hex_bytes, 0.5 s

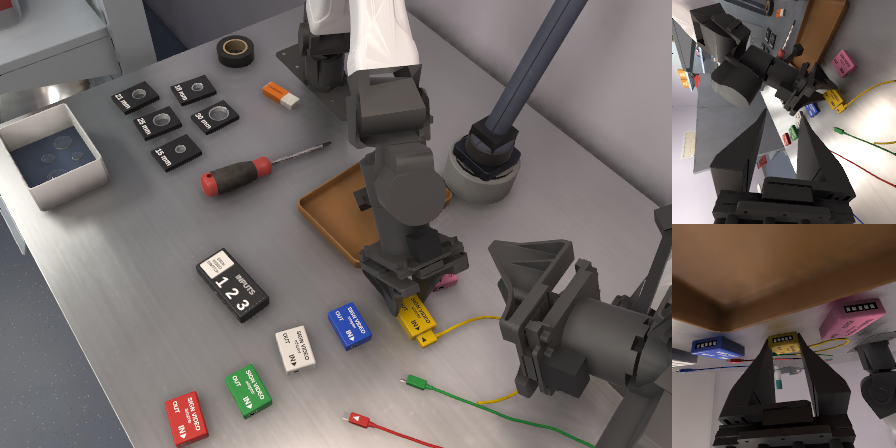R 112 643 351, 29 78 -55, 88 0 48, 35. L 179 468 295, -67 47 58, 37 88 -28, 44. Camera 656, 3 81 59, 100 -4 0

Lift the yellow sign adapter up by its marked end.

7CB8447F97867B47ABADA80081182A7FE8137D181B
